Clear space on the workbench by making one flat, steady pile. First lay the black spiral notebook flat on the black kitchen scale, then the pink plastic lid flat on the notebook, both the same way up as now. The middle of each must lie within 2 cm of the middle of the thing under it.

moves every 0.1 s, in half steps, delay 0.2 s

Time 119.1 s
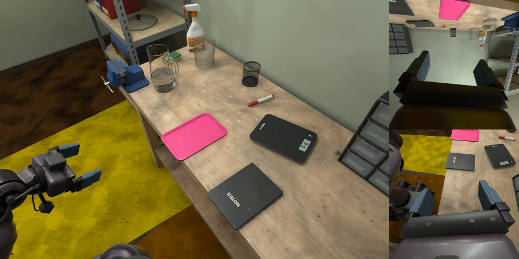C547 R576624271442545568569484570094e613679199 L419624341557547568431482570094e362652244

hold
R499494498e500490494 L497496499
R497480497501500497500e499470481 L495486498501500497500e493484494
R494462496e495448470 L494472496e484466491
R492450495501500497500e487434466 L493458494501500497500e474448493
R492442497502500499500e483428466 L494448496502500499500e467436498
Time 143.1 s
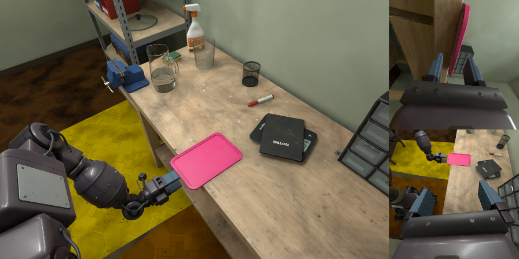C547 R576585271442545568569483570094e592623177 L469689363583500555500400500045e384617350

L530500527
L519498516500498500500
hold
hold
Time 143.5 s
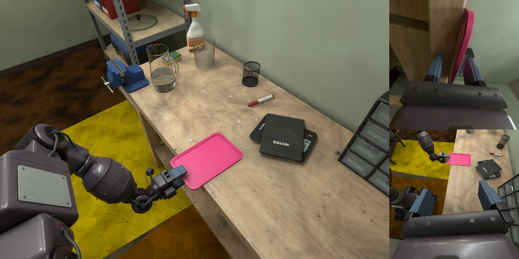C547 R576585271442545568569483570094e592623177 L476689369583499556499400500045e386620351

L500500500500500500461
hold
hold
hold
hold
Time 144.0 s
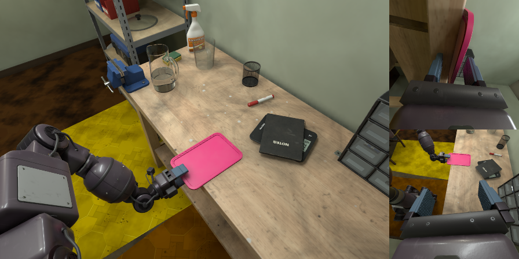C547 R576585271442545568569483570094e592623177 L476689369582499557500400500040e387620351

hold
L500498500
L500482500
L502460499
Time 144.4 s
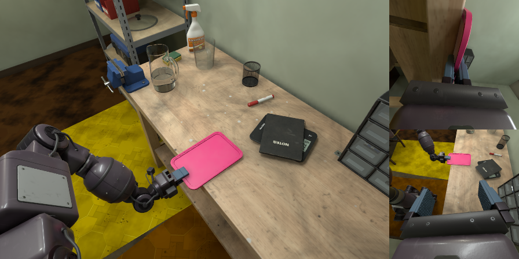C547 R576585271442545568569483570094e592623177 L476689369582499557500400499006e387620351

L515436501499498503500
L532422500497496503500
L548420501495494504500
L556426502496492506500
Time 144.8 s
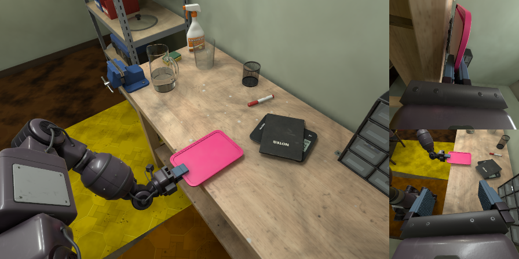C547 R576585271442545568569483570094e592623177 L477681369582500557500400500006e387613351

L567434502494488507500
L574444503492486507500
L582464502491486510500
L588482505491484510500e556550523
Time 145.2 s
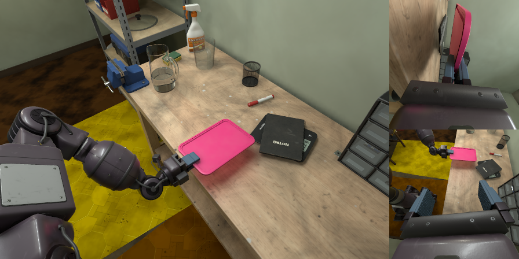C547 R576585271442545568569483570094e592623177 L489665370578506563504400504006e390605353

L590492506489482511500
L588492507489482511500
L572492502491486510500
L549494500494490507500
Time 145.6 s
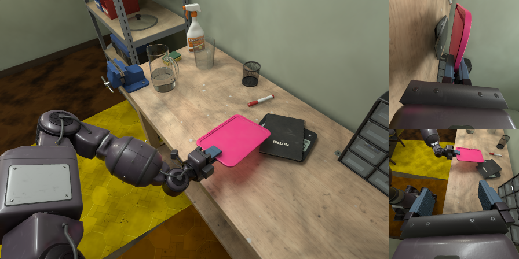C547 R576586271442545568569483570094e592623177 L507661371568516571511401512006e401615357

L526498501497494503500
hold
hold
hold
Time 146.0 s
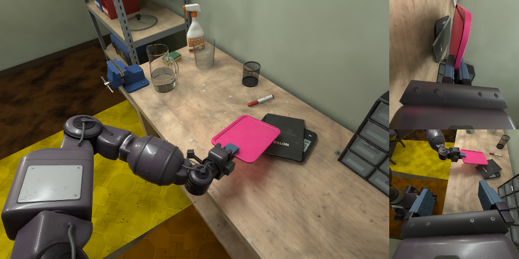C547 R576585271442545568569483570094e592623177 L519659372561524575515403519006e412622359

hold
hold
L498500501
hold
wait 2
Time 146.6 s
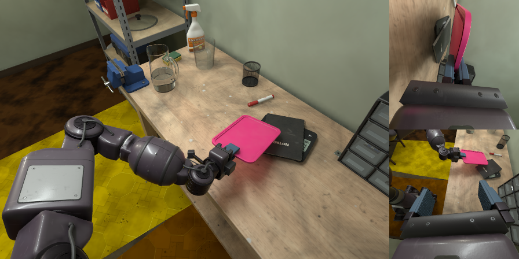C547 R576586271442545568569483570094e592623177 L519660372561524575515403519006e412622359

L522502502502496499500e527508504
L547504505504492499500e559516507
L576508507505488496500e591522508
L591510508507484495500e613524503
